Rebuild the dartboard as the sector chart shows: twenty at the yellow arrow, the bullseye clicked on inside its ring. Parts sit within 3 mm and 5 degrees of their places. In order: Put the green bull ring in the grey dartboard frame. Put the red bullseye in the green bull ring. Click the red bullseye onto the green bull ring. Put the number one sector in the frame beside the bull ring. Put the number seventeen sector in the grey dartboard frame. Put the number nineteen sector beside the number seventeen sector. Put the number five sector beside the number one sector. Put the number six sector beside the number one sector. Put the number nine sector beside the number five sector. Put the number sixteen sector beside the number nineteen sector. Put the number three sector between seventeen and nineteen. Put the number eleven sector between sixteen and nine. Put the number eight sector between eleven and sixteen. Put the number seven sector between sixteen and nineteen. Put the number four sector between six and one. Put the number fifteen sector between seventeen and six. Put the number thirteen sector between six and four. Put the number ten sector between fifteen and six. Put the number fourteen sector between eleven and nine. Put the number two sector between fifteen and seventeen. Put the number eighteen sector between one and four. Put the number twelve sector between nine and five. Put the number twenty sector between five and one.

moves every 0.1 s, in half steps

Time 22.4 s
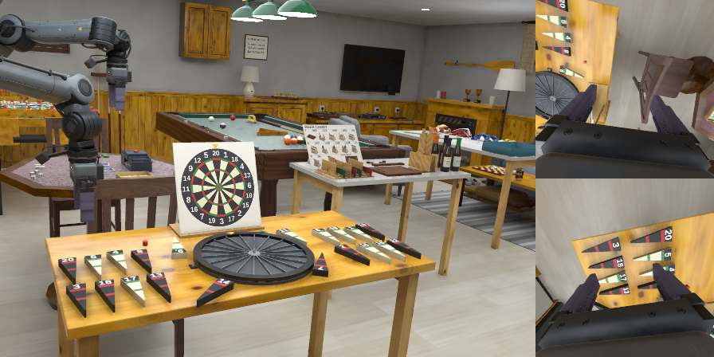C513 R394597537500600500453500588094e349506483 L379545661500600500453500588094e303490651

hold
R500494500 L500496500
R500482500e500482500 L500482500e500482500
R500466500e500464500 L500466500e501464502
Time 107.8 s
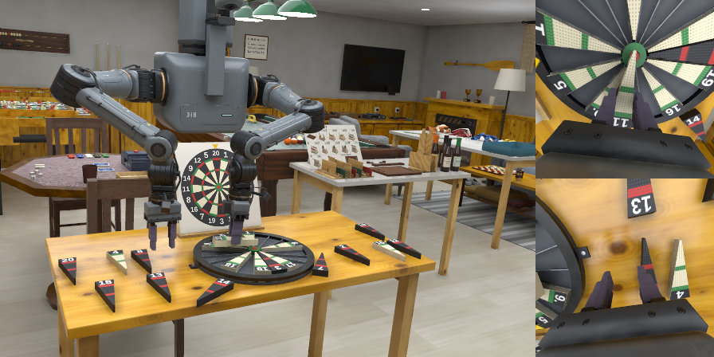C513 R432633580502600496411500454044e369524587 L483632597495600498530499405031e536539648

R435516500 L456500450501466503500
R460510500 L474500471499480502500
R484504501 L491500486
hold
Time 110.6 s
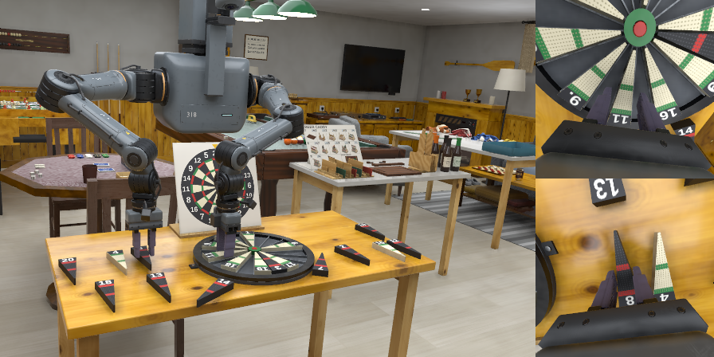C513 R422638580503600495411500453031e359528590 L479638591500600500547500412046e522543644

R507452499499494502500 L509464500500498500496e513474496
R524456501499480502500 L528466499500490500500e527470500
R544468502501462503500 L550476499500482500500e538468504
R566484503500442504500 L580488498500470500500e552464509
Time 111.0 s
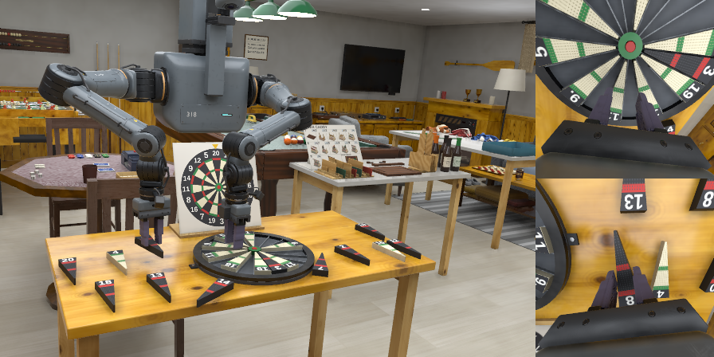C513 R429630580502600495423499436031e362523589 L487631591500600500556500417042e528537644

R584496503500426504500 L600496498500462500500e562476516
R597500505502414505500 L616500497500458500500
R599500504501410507500e615488478 L621502497500456500500
R604500504500408504500e613484486 L624502499500454500500
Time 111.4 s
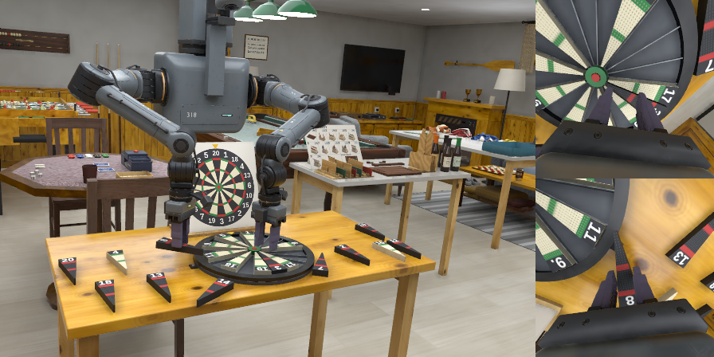C513 R450630581501600497479497402031e384521583 L513631590500600500580500440042e542535650

R604500504500406504500e613486495 L624502499500454500500
R602500503502408505500e611488503 L622506495500456500500
R598502506503410504500e605488511 L619514496500456500500
R586500504503420504500 L605516498500462500500
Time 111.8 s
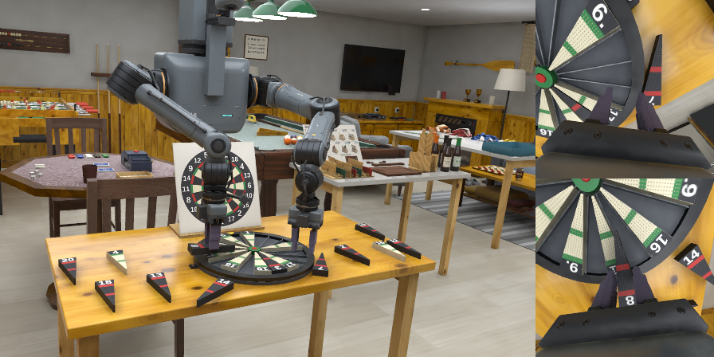C513 R472630582499600498547499412031e409518584 L540633590500600500595500470042e552536656

R571500503501436503500 L584516498500470500500
R548500502502456501500 L557514498500478500500
R527502500502472501500 L536510500500486500500
R512500499500486500500 L516504499
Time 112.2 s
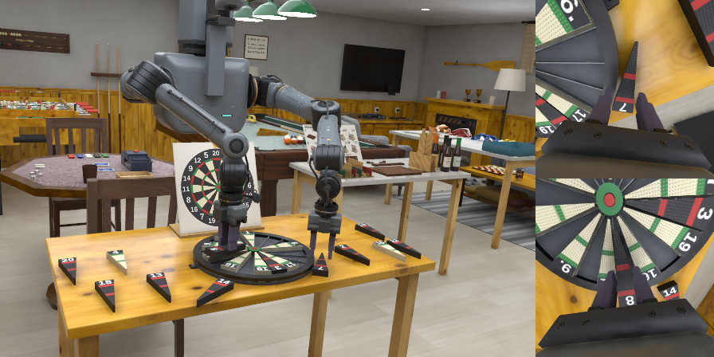C513 R481631583498600499571500430031e422517587 L551636590499600500599501484042e553539657

hold
hold
hold
R503512499501504498500
